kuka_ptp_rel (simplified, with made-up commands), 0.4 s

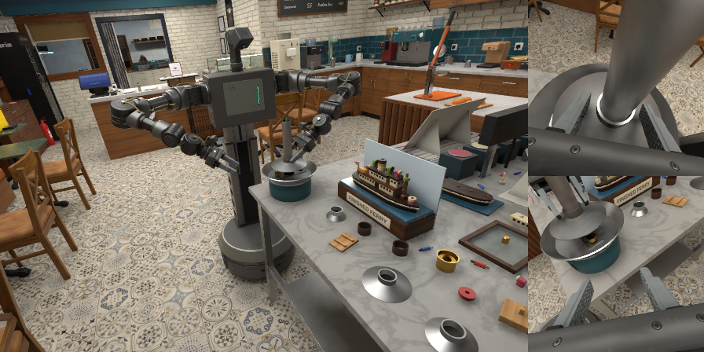R joints 96 60 -121 122 -11 -1 -102, 500 -186 182, 34 75 -57, 91 -42 0, 66. L joints 90 40 -110 105 -21 17 -108, 520 66 179, 0 -81 -58, -100 -2 2, 68. Torso joints 752. Base. Camera 1598 -412 680, -85 28 -44, 35 93 -9

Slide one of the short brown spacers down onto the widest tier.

R: PTP_REL {A1 0.02, A2 -0.02, A3 0.01, A4 0.11, A5 -0.02, A6 -0.14, A7 0.03}
L: PTP_REL {A1 1.23, A2 2.44, A3 0.06, A4 0.97, A5 -0.89, A6 1.63, A7 -0.35}
